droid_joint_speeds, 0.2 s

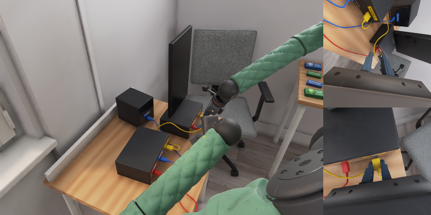R joints 81 53 -117 116 43 -46 58, 681 -222 802, 39 20 -90, 44 -90 -1, 20. L joints 35 31 -73 136 0 -89 -34, 539 -37 925, 71 -24 -67, 58 -33 74, 24. Torso joints 762. Base. Camera 89 499 1596, 62 -47 -63, -61 -79 -1

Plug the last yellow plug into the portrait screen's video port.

[0.00, -0.03, 0.01, -0.06, 0.05, 0.06, -0.06, 1.00, 0.00, 0.01, 0.00, 0.00, 0.01, 0.01, 0.00, 0.78, 0.000, -0.001, 0.000, 0.00]
